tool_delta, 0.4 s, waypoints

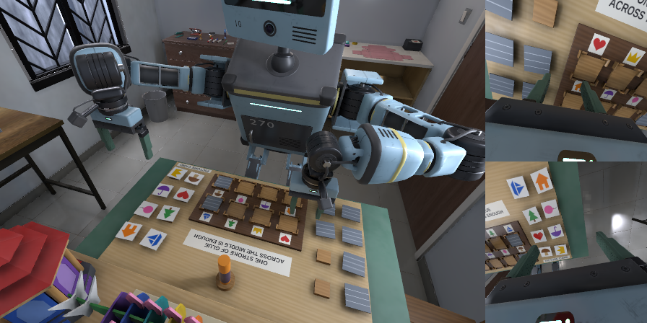R -296 388 505, 0 100 0, -96 0 30, 110. L 182 522 412, 0 100 0, -97 0 23, 58. Base. Camera 1434, 1 64 77, 100 -2 0

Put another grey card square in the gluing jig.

R500500500 L520438504501500498500 B500500500
